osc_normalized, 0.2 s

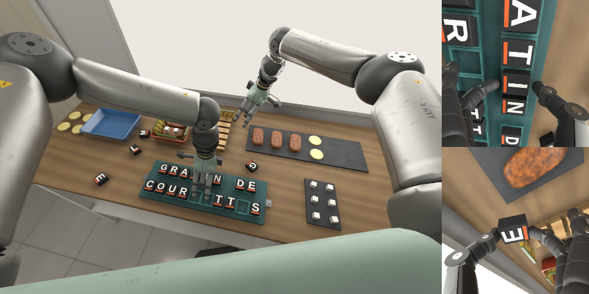R 691 -217 98, 11 16 -98, -71 71 4, 35, tips 0 -28 144, 23 78 145, 0 25 146, -23 83 143. L 431 3 42, -5 5 -100, 94 -35 -6, 46, tips 0 33 145, 23 -81 144, 0 -31 146, -23 -81 144. Base. Camera 129 -11 639, 58 -8 -81, -13 -99 0

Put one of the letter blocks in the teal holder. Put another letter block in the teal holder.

[-0.280, 0.075, -0.004, -0.015, 0.018, 0.050, 0.69, 0.000, 0.000, 0.000, 0.000, 0.000, 0.000, 0.000, 0.006, 0.006, 0.000, 0.001, -0.006, 0.008, 0.029, 0.120, 0.003, 0.001, -0.014, 0.08, 0.000, 0.000, 0.000, 0.000, -0.025, -0.015, 0.000, -0.006, 0.001, 0.000, -0.031, -0.021, 0.000, 0.000, 0.000]
